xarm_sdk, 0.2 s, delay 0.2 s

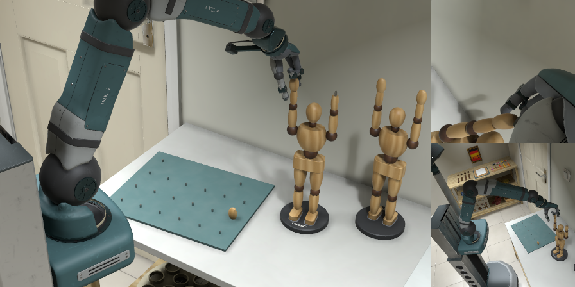R 657 38 391, 12 -25 -96, 92 40 1, 37, tips 15 11 124, 15 83 126, 7 43 73. Camera -395 -1052 1194, 51 67 -54, 80 -60 0
arm.set_servo_cartesian([656.8, 37.8, 391.3, 179.6, 16.1, 113.6])
arm.set_gripper_position(329)
arm.move_thumb(15.1, 10.8, 124.4)
arm.move_index(14.9, 82.6, 125.5)
arm.move_middle(6.6, 43.5, 73.3)

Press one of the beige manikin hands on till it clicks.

arm.set_servo_cartesian([657.7, 37.8, 377.5, 180.0, 16.0, 113.6])
arm.set_gripper_position(327)
arm.move_thumb(15.1, 10.3, 124.5)
arm.move_index(14.8, 82.9, 125.0)
arm.move_middle(6.5, 43.7, 74.7)
